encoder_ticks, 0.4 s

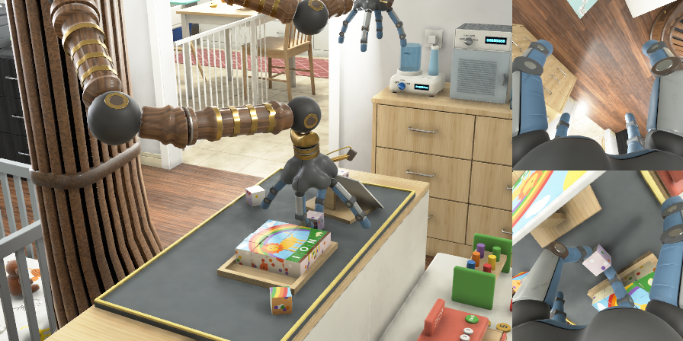R joints 50 60 -97 94 67 -77 141, 675 -178 51, 2 20 -98, -9 -98 -20, 37, tips 0 -28 179, 132 0 168, 1 29 179, -133 0 168. L joints 14 65 60 81 -58 -112 9, 574 756 289, 0 0 -100, 0 -100 0, 195, tips 0 110 179, 110 0 179, 0 -110 179, -110 0 179. Torso joints 467. Base. Camera 1180 -1656 801, -38 85 -37, 92 39 -4
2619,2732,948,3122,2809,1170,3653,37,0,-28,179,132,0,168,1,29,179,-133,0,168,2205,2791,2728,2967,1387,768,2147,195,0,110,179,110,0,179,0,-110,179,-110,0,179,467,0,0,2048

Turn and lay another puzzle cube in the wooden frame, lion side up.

2661,2729,916,3198,2790,1163,3696,23,0,-25,177,133,0,167,0,23,177,-133,0,168,2205,2791,2728,2968,1387,768,2146,195,0,110,179,110,0,179,0,-110,179,-110,0,179,467,0,0,2048
